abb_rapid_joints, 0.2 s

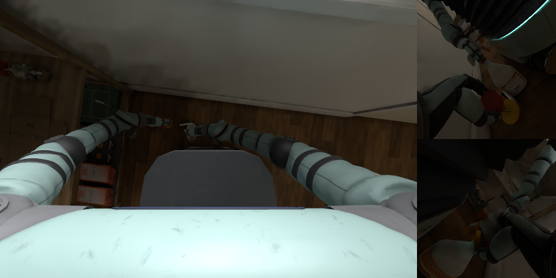R joints 43 6 -72 43 -48 19 39, 312 87 227, 8 28 -96, -3 96 27, 25, tips 13 19 104, 18 55 105, 3 57 105. L joints 38 36 -63 42 -47 46 22, 360 241 203, 7 -13 -99, -2 99 -14, 44, tips 14 -11 104, 18 -68 106, 4 -67 105. Torso joints 24. Base. Head 0 62. Camera 284 1 1036, -1 0 -100, 0 -100 0
T_ROB_R: MoveAbsJ [42.8,6.2,-71.5,42.7,-47.6,18.7,39.2], vmax, fine, tool0;
T_ROB_R: g_MoveTo 25.0;
T_ROB_R: Set_thumb [12.9,18.7,104.0];
T_ROB_R: Set_index [18.3,55.2,104.8];
T_ROB_R: Set_middle [3.5,57.2,104.5];
T_ROB_L: MoveAbsJ [38.2,36.3,-62.5,42.1,-46.9,46.2,21.6], vmax, fine, tool0;
T_ROB_L: g_MoveTo 43.7;
T_ROB_L: Set_thumb [13.7,-11.2,104.2];
T_ROB_L: Set_index [17.8,-67.7,105.5];
T_ROB_L: Set_middle [3.5,-67.4,105.2];
Set_torso [23.9];
Set_base [0.0,0.0,0.0];
Set_head [0.0,62.0];

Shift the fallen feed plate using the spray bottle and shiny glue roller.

T_ROB_R: MoveAbsJ [43.3,6.4,-71.5,42.6,-47.5,19.1,39.3], vmax, fine, tool0;
T_ROB_R: g_MoveTo 10.2;
T_ROB_R: Set_thumb [15.7,51.6,91.0];
T_ROB_R: Set_index [16.3,35.9,97.1];
T_ROB_R: Set_middle [4.1,43.6,98.1];
T_ROB_L: MoveAbsJ [38.1,36.5,-62.5,42.4,-46.9,46.1,21.7], vmax, fine, tool0;
T_ROB_L: g_MoveTo 28.6;
T_ROB_L: Set_thumb [16.1,-48.3,91.9];
T_ROB_L: Set_index [16.3,-43.9,99.6];
T_ROB_L: Set_middle [4.2,-52.9,101.1];
Set_base [-0.1,0.0,0.0];
